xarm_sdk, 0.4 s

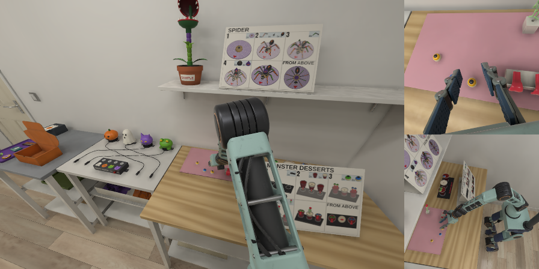R 662 118 90, 62 15 -77, 23 -97 0, 43. Base. Head 5 31. Camera 10 142 698, 85 7 -52, 9 -100 0
arm.set_servo_cartesian([661.9, 118.1, 90.2, -180.0, -39.5, 13.4])
arm.set_gripper_position(267)
base.move(0.0, 0.0, 0.0)
head.move(4.9, 31.1)

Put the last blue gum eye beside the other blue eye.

arm.set_servo_cartesian([660.0, 175.5, 61.7, -179.9, -37.7, 24.0])
base.move(0.0, -0.1, 0.0)
head.move(4.9, 31.0)
